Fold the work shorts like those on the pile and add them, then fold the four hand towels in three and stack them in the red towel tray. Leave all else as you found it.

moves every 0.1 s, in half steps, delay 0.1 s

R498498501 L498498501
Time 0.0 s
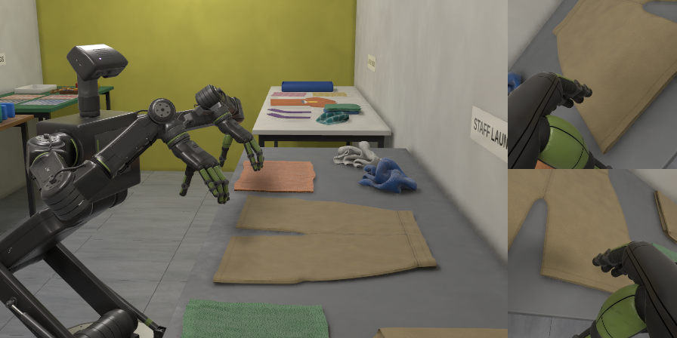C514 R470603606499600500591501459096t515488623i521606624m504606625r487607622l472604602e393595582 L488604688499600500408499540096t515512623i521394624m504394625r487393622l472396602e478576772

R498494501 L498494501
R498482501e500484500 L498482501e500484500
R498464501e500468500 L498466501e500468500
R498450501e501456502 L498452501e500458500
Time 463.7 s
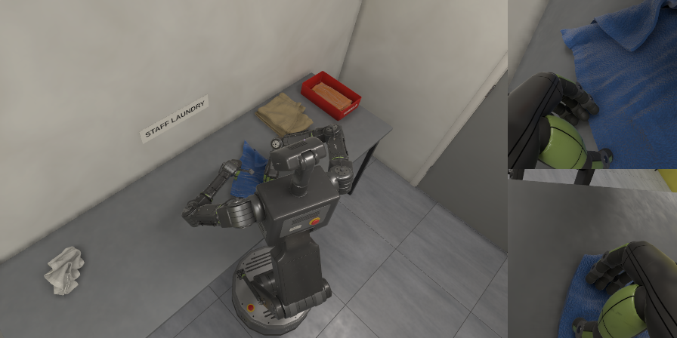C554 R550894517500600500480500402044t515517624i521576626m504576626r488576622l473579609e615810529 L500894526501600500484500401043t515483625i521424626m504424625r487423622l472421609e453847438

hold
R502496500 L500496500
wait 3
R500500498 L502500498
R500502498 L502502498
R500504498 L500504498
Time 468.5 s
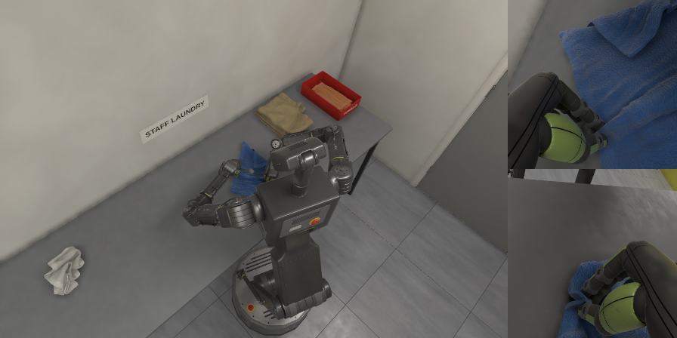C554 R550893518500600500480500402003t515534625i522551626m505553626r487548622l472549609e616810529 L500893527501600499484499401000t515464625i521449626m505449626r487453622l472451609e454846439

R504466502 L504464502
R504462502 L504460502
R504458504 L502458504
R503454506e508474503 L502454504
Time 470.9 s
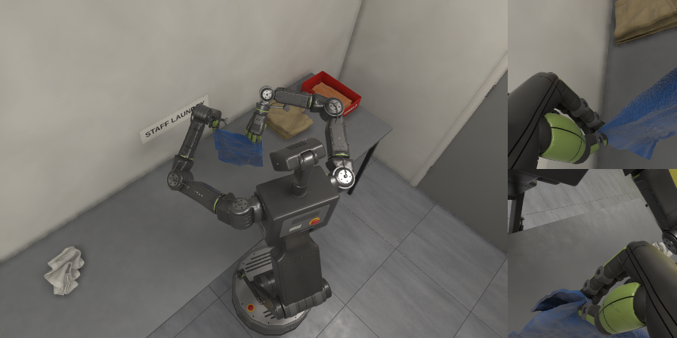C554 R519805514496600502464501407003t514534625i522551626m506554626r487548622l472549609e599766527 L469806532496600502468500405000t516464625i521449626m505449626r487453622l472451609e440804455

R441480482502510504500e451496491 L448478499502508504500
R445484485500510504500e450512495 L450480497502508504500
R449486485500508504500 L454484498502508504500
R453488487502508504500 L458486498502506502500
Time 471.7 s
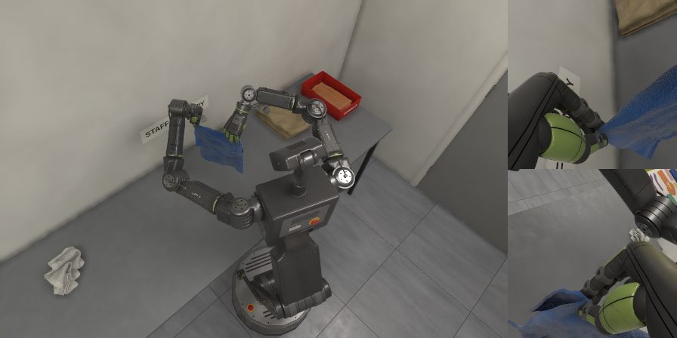C554 R496800509494600503453500412003t513534625i521550626m506553626r487548622l472549609e580766522 L449800532493600504459501409000t516464625i521449626m505449626r487453622l472451609e437799452

R475496492502504502500 L476496500500504502500
R475496492500504502500e475494486 L478496500500504502500
R482496494500504502500e479496490 L484496498
R494498497
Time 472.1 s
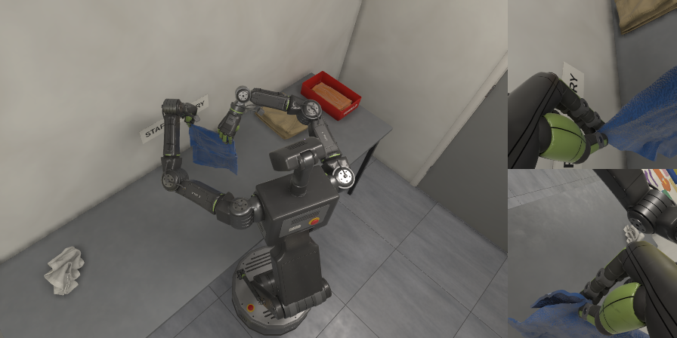C554 R490800508493600504451500413003t513534625i520550626m506553626r487548622l472549609e575765520 L444800532492600504456500410000t516464625i521449626m505449626r487453622l472451609e437798452

hold
R504498498
hold
hold
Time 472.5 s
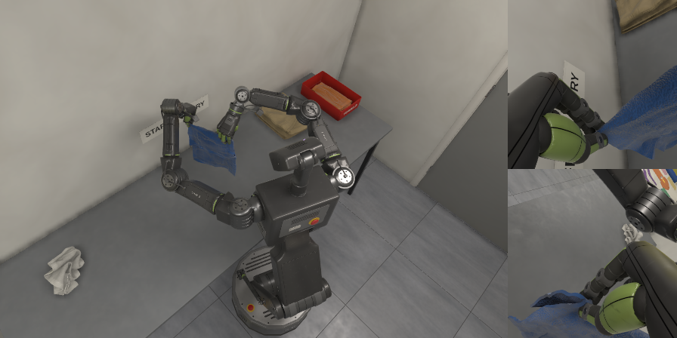C554 R490800508492600504451499413003t513534625i520550626m506553626r487548622l472549609e575765520 L444800532492600504456500410000t516464625i521449626m505449626r487453622l472451609e437798452

hold
R506498497 L504498498
hold
hold
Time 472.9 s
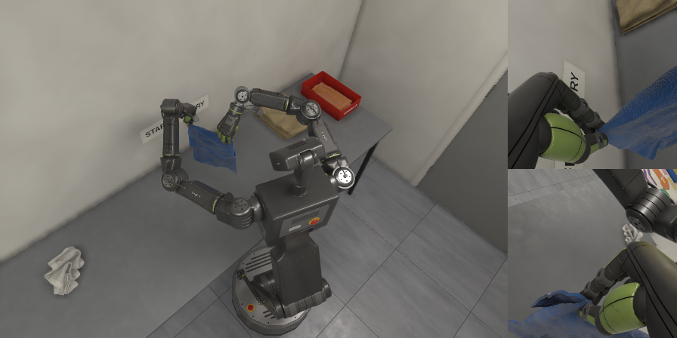C554 R490800507493600504451500413003t513534625i520550626m506553626r487548622l472549609e576765520 L444800532492600504456500410000t516464625i521449626m505449626r487453622l472451609e437798452

hold
hold
hold
hold
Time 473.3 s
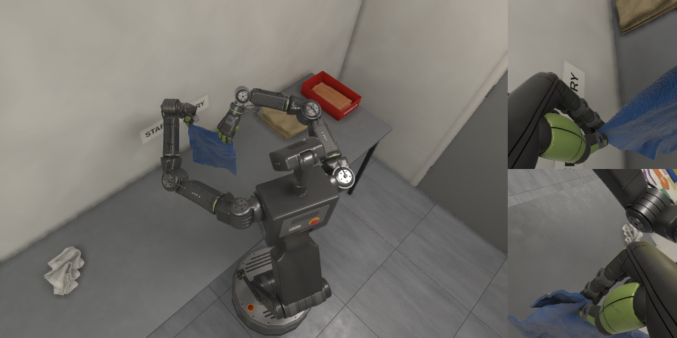C554 R490800508492600504451500413003t513534625i520550626m506553626r487548622l472549609e576765520 L444800532492600504456500410000t516464625i521449626m505449626r487453622l472451609e437798452

hold
hold
hold
hold
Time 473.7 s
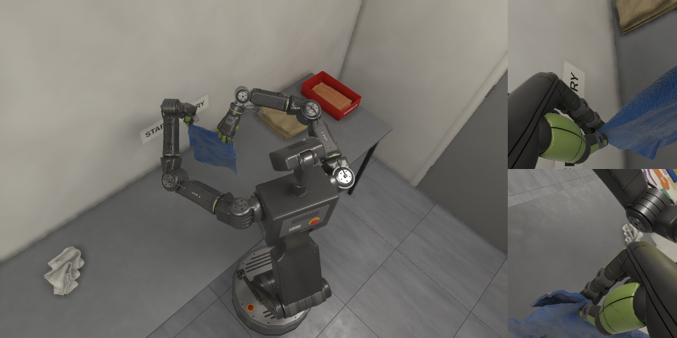C554 R490800508493600504451500413003t513534625i520550626m506553626r487548622l472549609e576765520 L444800532492600504456500410000t516464625i521449626m505449626r487453622l472451609e437798452

hold
hold
hold
hold
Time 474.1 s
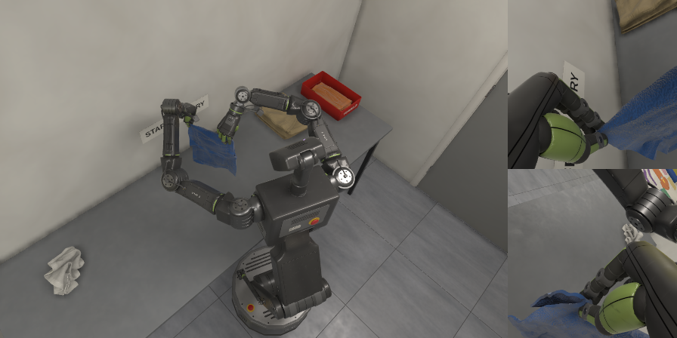C554 R490800508493600504451500413003t513534625i520550626m506553626r487548622l472549609e576765520 L444800532492600504456500410000t516464625i521449626m505449626r487453622l472451609e437798452

hold
hold
hold
hold
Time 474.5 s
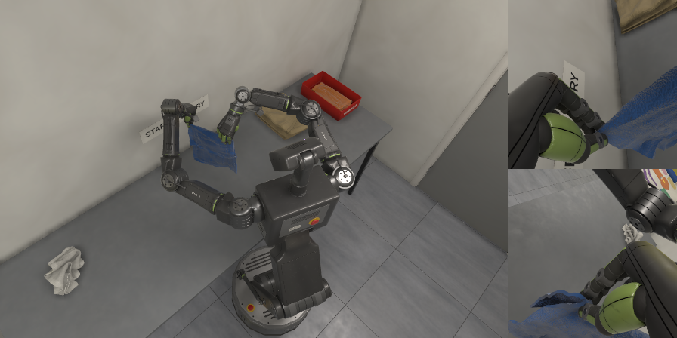C554 R490800508493600504451500413003t513534625i520550626m506553626r487548622l472549609e576765520 L444800532492600504456500410000t516464625i521449626m505449626r487453622l472451609e437798452

hold
hold
hold
hold
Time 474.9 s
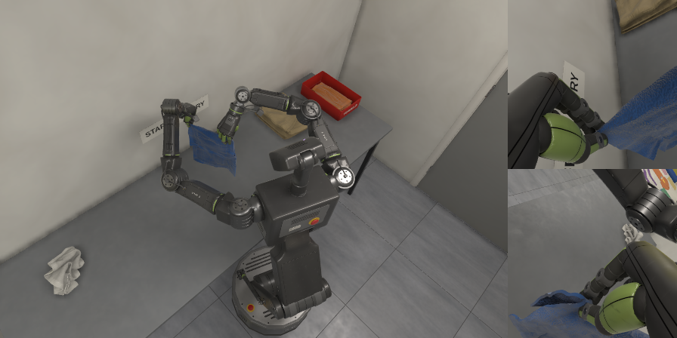C554 R490800508493600504451500413003t513534625i520550626m506553626r487548622l472549609e576765520 L444800532492600504456500410000t516464625i521449626m505449626r487453622l472451609e437798452

hold
hold
hold
hold
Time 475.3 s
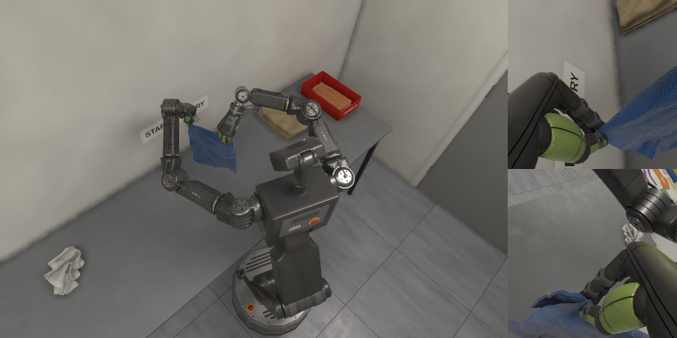C554 R490800508493600504451500413003t513534625i520550626m506553626r487548622l472549609e576765520 L444800532492600504456500410000t516464625i521449626m505449626r487453622l472451609e437798452

hold
hold
hold
hold
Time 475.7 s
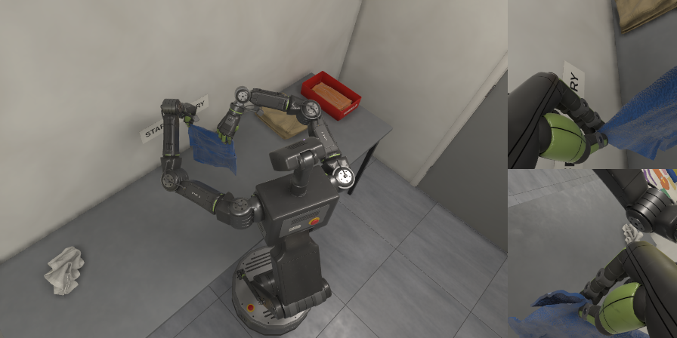C554 R490800508493600504451500413003t513534625i520550626m506553626r487548622l472549609e576765520 L444800532492600504456500410000t516464625i521449626m505449626r487453622l472451609e437798452

hold
hold
hold
hold
